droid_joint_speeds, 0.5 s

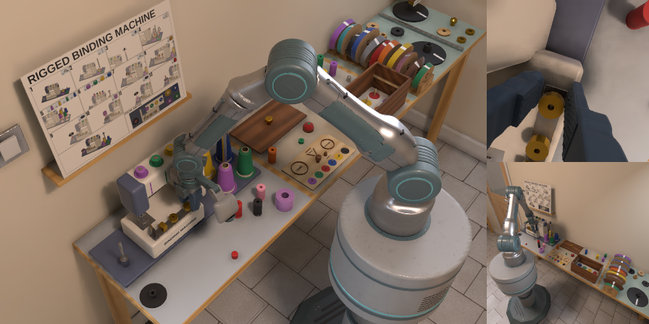R joints -51 44 102 -12 34 -47, 407 417 105, 10 -6 -99, -95 -30 -8, 27. Torso joints 188. Base. Camera -487 799 1341, 57 -35 -74, -52 -85 0

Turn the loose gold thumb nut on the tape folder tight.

[-0.06, 0.00, 0.00, 0.00, 0.01, 0.06, 0.71, 0.000, 0.000, 0.000, 0.000]
